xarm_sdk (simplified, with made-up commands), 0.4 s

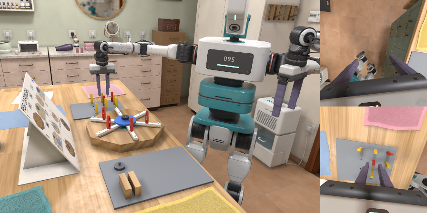R 223 -644 964, 0 0 -100, -73 68 0, 34. L 364 248 1107, 0 0 -100, 89 -45 0, 115. Base. Camera 1314 146 1442, -86 -35 -38, -39 92 5
right.set_servo_cartesian([222.6, -644.0, 963.9, 179.9, 0.1, -133.1])
right.set_gripper_position(224)
left.set_servo_cartesian([364.1, 248.3, 1107.3, 179.8, -0.2, 63.4])
left.set_gripper_position(763)
base.move(0.0, 0.0, 0.0)

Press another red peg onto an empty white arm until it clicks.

right.set_servo_cartesian([223.8, -644.3, 938.1, 179.8, 0.1, -133.3])
left.set_servo_cartesian([364.1, 248.2, 1107.3, 179.8, -0.2, 63.4])
